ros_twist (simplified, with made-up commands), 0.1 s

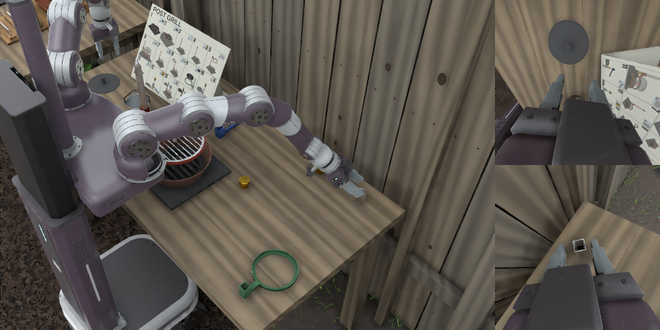R 622 -509 58, 48 -55 -69, -75 -66 0, 50. L 363 491 159, -1 -1 -100, 96 -26 0, 50. Base. Camera -440 -1177 1427, 46 51 -73, 74 -67 0

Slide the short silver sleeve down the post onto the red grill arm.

right_twist: {linear: {x: 0.040, y: -0.064, z: -0.095}, angular: {x: -0.01, y: 0.02, z: -0.07}}
right_gripper: {position: 0.050}
left_twist: {linear: {x: 0.004, y: -0.005, z: 0.001}, angular: {x: 0.00, y: 0.00, z: 0.00}}
left_gripper: {position: 0.050}
cmd_vel: {linear: {x: 0.000, y: 0.000}, angular: {z: 0.00}}
